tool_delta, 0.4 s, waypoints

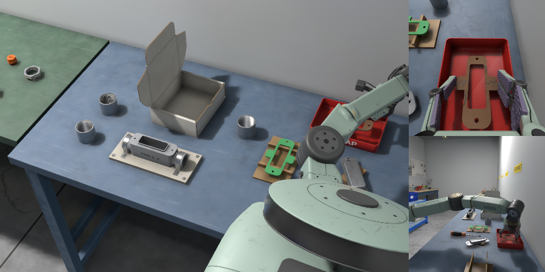R 368 1218 1199, -51 83 23, 41 0 91, 81. Base. Camera 1249, -3 72 69, 100 5 0

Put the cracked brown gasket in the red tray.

R499500502500500500494 B500500500
